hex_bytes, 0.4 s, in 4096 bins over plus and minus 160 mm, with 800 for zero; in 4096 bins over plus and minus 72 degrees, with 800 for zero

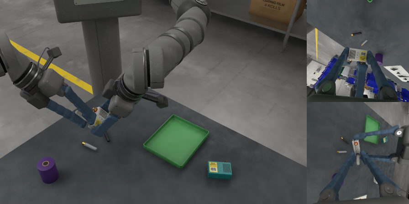R -168 521 546, 60 80 8, 79 -56 -25, 17. L -132 542 565, -50 83 26, -15 22 -96, 59. Camera 653, 0 65 76, 100 -1 0

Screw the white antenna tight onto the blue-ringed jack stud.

8008018008098056F7FFF800800800800800800A37
